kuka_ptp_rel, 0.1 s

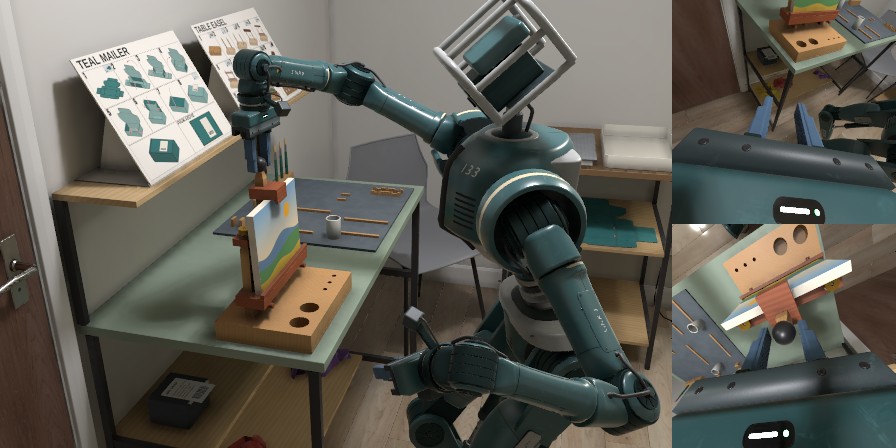R joints 118 22 -96 65 -69 106 -103, 529 -142 360, 0 -1 -100, 54 84 -1, 39. L joints -26 40 50 120 -70 90 123, 311 357 167, 44 -76 -48, -87 -50 -1, 32. Torso joints 371. Base. Camera 441 1317 835, -5 -92 -39, -100 6 -3

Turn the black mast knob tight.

R: PTP_REL {A1 0.02, A2 0.02, A3 0.05, A4 0.05, A5 -0.01, A6 -0.01, A7 -0.22}
R: GRIP(0.1)
